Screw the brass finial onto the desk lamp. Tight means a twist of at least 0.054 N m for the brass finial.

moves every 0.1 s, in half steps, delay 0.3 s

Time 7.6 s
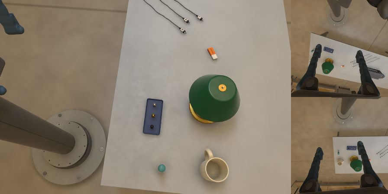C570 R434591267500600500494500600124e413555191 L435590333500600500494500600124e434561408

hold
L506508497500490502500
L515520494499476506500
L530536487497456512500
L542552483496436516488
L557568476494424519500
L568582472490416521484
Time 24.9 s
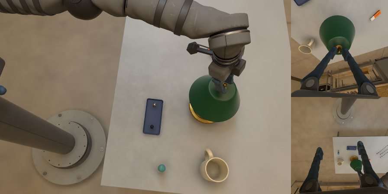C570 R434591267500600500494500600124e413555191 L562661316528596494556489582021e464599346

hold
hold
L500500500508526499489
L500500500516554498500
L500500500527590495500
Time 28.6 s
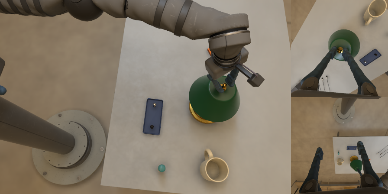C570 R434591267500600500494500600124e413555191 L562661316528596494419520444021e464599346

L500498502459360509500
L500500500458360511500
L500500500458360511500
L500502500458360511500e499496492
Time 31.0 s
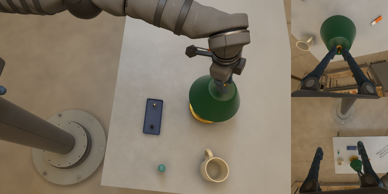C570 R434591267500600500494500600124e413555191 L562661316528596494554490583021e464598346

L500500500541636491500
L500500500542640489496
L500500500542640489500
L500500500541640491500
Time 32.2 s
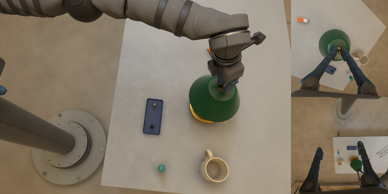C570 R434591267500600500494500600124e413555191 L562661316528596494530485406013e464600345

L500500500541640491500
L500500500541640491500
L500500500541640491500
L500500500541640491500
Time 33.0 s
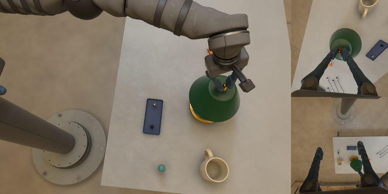C570 R434591267500600500494500600124e413555191 L562661316528596494405527487013e464599347

L500500500494480501500
L500500500477424505500
L500500500467388508500
L500502500463368510500
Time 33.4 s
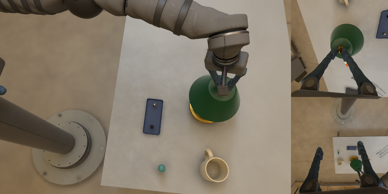C570 R434591267500600500494500600124e413555191 L562661316528596494411529534013e464599347

L500500500459362509500
L500500500459360509500
L500500500459360509500
L500500500459360509500
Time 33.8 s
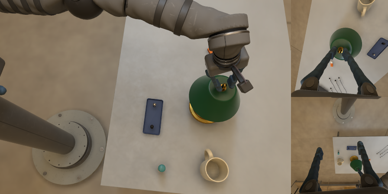C570 R434591267500600500494500600124e413555191 L562661316528596494408525472021e464599347

L500502500459360509500
L500500500459360509500
L500500500459360509500
L500500500459360509500
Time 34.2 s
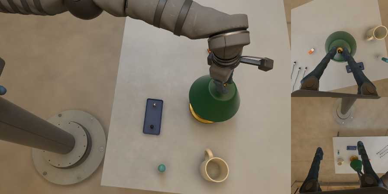C570 R434591267500600500494500600124e413555191 L562661316528596494448510415021e464599347

L500500500459360509500
L500500500459360509500
L500500500459360509500
L500500500458360511500
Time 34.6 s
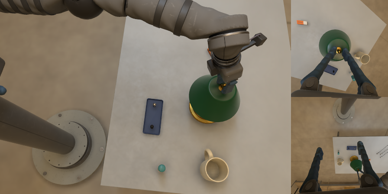C570 R434591267500600500494500600124e413555191 L562661316528596494534484407021e464599347

L500500500458360511500
L498500500459360509500
L500500500459360509500e500488504
L500498502459360509500
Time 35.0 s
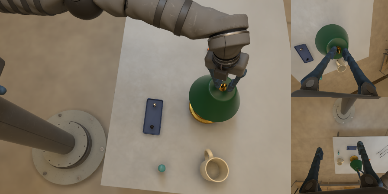C570 R434591267500600500494500600124e413555191 L562661316528596494585472456021e464599347

L500498500459364509500
L500500498465380508500
L500500502471402507500
L500500500481436506500
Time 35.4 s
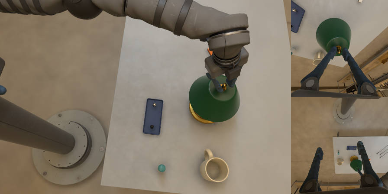C570 R434591267500600500494500600124e413555191 L562661316528596494586478546021e464599346

L500500500490466503500
hold
hold
hold
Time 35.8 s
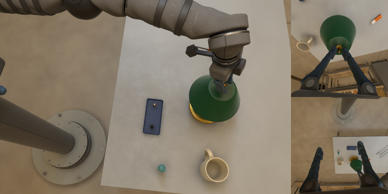C570 R434591267500600500494500600124e413555191 L562661316528596494551491586021e464598346

hold
L500500500508526499489
L498500500517556496500
L498500500527592493500
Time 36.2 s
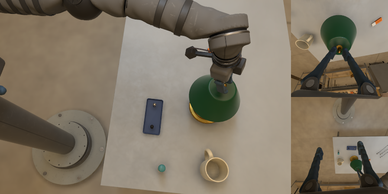C570 R434591267500600500494500600124e413555191 L562661316528596494548492587021e464598346

L500500500533616492500
L500500500537630490500
L500500498541636491500
L500500500541640491500
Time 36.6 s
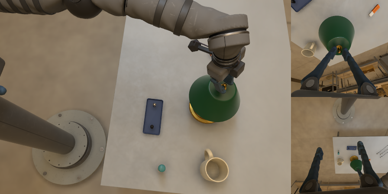C570 R434591267500600500494500600124e413555191 L562661316528596494574482565015e464598346

L500500500541640491496
L500500500541640491500
L500500500542640489500
L500500500542640489500
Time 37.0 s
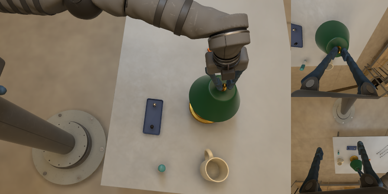C570 R434591267500600500494500600124e413555191 L562661316528596493595472491013e464598346

L500500500541640491500
L500500500541640491500
L500500500541640491500
L500500500541640491500
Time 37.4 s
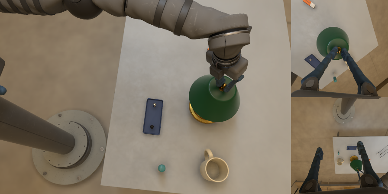C570 R434591267500600500494500600124e413555191 L562661316528596494556478420013e464599346

L500500500541640491500
L500502500541640491500
L500500500541640491500
L500500500541640491500
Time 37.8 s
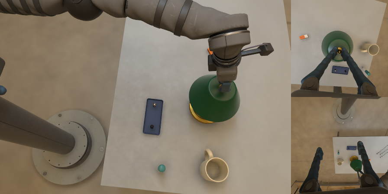C570 R434591267500600500494500600124e413555191 L562661316528596494480499402013e464599346

L500500500541640491500
L500500500541640491500
L500500500539638490500
L500500500535622492500
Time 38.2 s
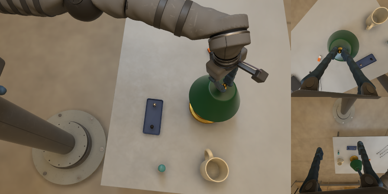C570 R434591267500600500494500600124e413555191 L562661316528596494417521448013e464599346

L500500500527596493510
L500500500510538497508
L500500500494480501500
L500500500477424505500
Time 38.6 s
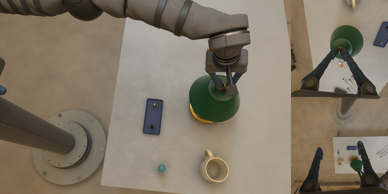C570 R434591267500600500494500600124e413555191 L562661316528596494407529523013e464599346

L500500498467388508500
L500500498463370510500
L500500500461362510500
L500500500461360510500
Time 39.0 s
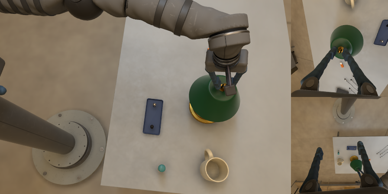C570 R434591267500600500494500600124e413555191 L562661316528596493405529511021e464599346

L500500502459360509500
L500500500459360509500
L500500500459360509500
L500500500459360509500
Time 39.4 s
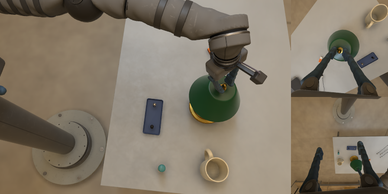C570 R434591267500600500494500600124e413555191 L562661316528596494426517436021e464600345

L500500500459360509500
L500498500459360509500
L500500500459360509500
L500500500461360510500
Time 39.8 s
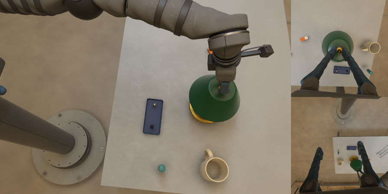C570 R434591267500600500494500600124e413555191 L562661316528596493495495400021e464599347

L500500500459360509500
L500500500458360511500
L500500500459360509500
L500500500458360511500
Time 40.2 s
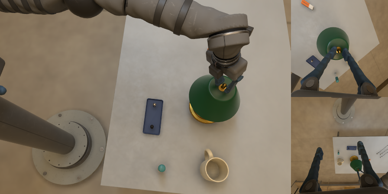C570 R434591267500600500494500600124e413555191 L562661316528596494567475430021e464599348

L500500500459360509500
L500500500459360509500
L500500500461364510500e498494496
L500500500465378510500e499496490
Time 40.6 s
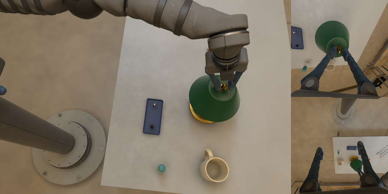C570 R434591267500600500494500600124e413555191 L562661316528596494596472506021e464599347

L500500500471400507500
L500500500481436506500
L500500500490468503500
hold
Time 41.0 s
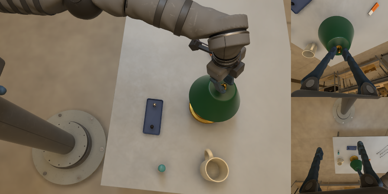C570 R434591267500600500494500600124e413555191 L562661316528596494565486575021e464599346

hold
hold
hold
L500500500508526499489
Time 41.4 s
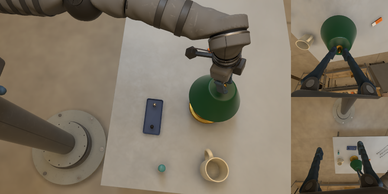C570 R434591267500600500494500600124e413555191 L562661316528596494548492587021e464599345

L500500500517554496500
L500500500527590493500
L500500500533616492500
L500500500537630490500
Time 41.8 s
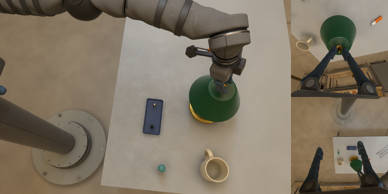C570 R434591267500600500494500600124e413555191 L562661316528596494554490583021e464599345

L500500500539638490500
L500500500542640489500
L500500500542640489496
L500500500542640489500
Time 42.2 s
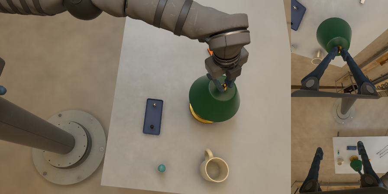C570 R434591267500600500494500600124e413555191 L562661316528596493592475532013e464599346

L500500500541640491500
L500500500541640491500
L500500500541640491500
L500500500542640489500
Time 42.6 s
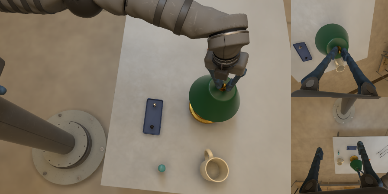C570 R434591267500600500494500600124e413555191 L562661316528596493583472451013e464598347

L500500500542640489500
L500500500542640489500
L500500500541640491500
L500500500541640491500
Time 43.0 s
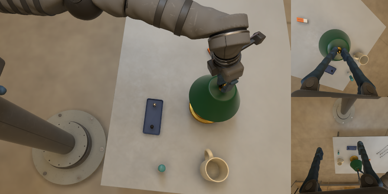C570 R434591267500600500494500600124e413555191 L562661316528596493520488403013e464599346

L500502500541640491500
L500500500541640491500
L500500500541640491500
L500500500541640491500
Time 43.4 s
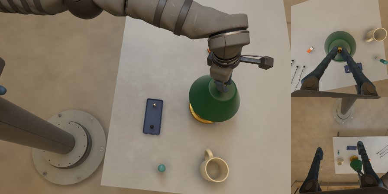C570 R434591267500600500494500600124e413555191 L562661316528596493444511418013e464599347

L500500500540638488500
L500500498535622490500
L500500500529596493510
L500500500512538497508
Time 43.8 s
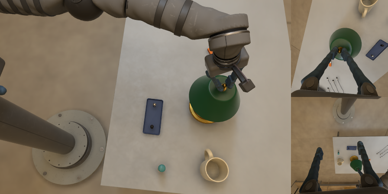C570 R434591267500600500494500600124e413555191 L562661316528596494405527487013e464599346

L500500500494478501500
L500500500477422505500
L500500500467388508500
L500500498461370510500
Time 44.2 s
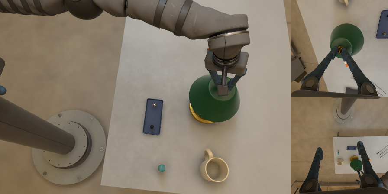C570 R434591267500600500494500600124e413555191 L562661316528596494411529535013e464599347

L500500498459364509500
L500500500459360509500
L500500500459360509500
L500500500459360509500
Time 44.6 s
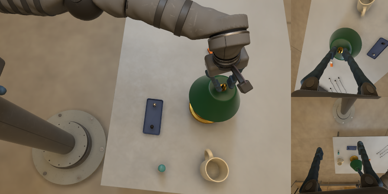C570 R434591267500600500494500600124e413555191 L562661316528596494405526482021e464599346

L500500500459360509500
L502500500459360509500
L500500500459360509500
L500500500458360511500
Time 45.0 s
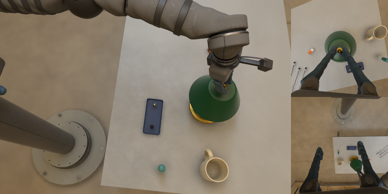C570 R434591267500600500494500600124e413555191 L562661316528596493456507410021e464599347

L500500502458360511500
L500500500458360511500
L500500500461360510500
L500500500461360510500
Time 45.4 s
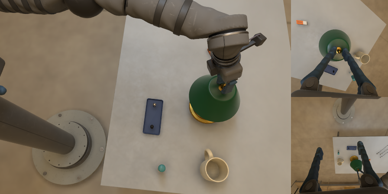C570 R434591267500600500494500600124e413555191 L562661316528596493534483407021e464599348

L500500500461360510500
L500500500459360509500
L498500500459360509500e498492498
L498500500459360509500
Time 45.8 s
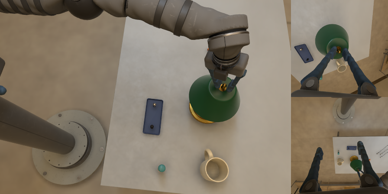C570 R434591267500600500494500600124e413555191 L562661316528596494589471465021e464599347

L500498500459364509500
L500500500463378508500
L500500502469400507500
L500500500481436506500
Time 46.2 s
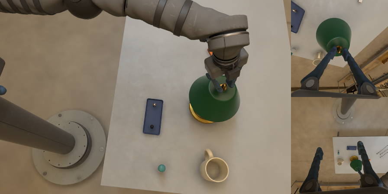C570 R434591267500600500494500600124e413555191 L562661316528596494586477546021e464598347

L500500500490468503500
hold
hold
hold
